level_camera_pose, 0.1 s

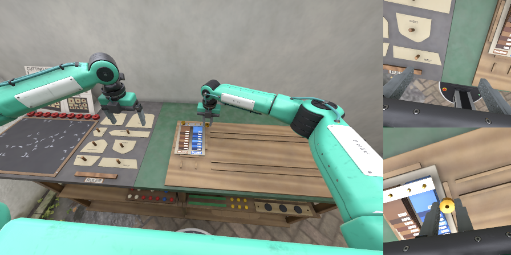R 86 530 535, 1 100 -1, 98 -1 -17, 25. L -250 377 392, 0 100 0, 100 0 -7, 110. Base. Camera 1450, 0 72 69, 100 0 0
R522633384501600499598499483025 L437594348500600500600500493110 B500500500

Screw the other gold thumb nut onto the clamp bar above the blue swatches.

R515634388501600500599499489012
